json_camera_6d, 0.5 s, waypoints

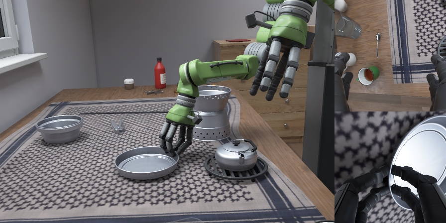R 16 127 1074, -26 96 6, -79 -17 -58, 0, tips 19 -6 144, 18 6 145, -18 6 145, -18 -6 145. L 202 -42 686, -33 94 4, 12 0 99, 126, tips 18 74 147, 18 -74 147, -18 -74 147, -18 74 147. Camera 438, -4 -96 -27
{"right": {"position": [0.016, 0.127, 1.074], "rotation": [0.552, 0.202, -0.809, -0.793, -0.175, -0.584], "gripper": 0.000, "thumb": [0.019, -0.006, 0.144], "index": [0.018, 0.006, 0.145], "middle": [-0.018, 0.006, 0.145], "ring": [-0.018, -0.006, 0.145]}, "left": {"position": [0.202, -0.042, 0.686], "rotation": [-0.937, -0.329, 0.114, 0.120, 0.003, 0.993], "gripper": 0.126, "thumb": [0.018, 0.074, 0.147], "index": [0.018, -0.074, 0.147], "middle": [-0.018, -0.074, 0.147], "ring": [-0.018, 0.074, 0.147]}}

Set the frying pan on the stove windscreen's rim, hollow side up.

{"right": {"position": [0.013, 0.108, 1.074], "rotation": [0.563, 0.200, -0.802, -0.786, -0.170, -0.594], "gripper": 0.000, "thumb": [0.018, 0.015, 0.132], "index": [0.018, -0.026, 0.124], "middle": [-0.018, -0.026, 0.124], "ring": [-0.018, 0.026, 0.123]}, "left": {"position": [0.202, -0.042, 0.686], "rotation": [-0.938, -0.329, 0.114, 0.120, 0.003, 0.993], "gripper": 0.126, "thumb": [0.018, 0.074, 0.147], "index": [0.018, -0.074, 0.147], "middle": [-0.018, -0.074, 0.147], "ring": [-0.018, 0.074, 0.147]}}
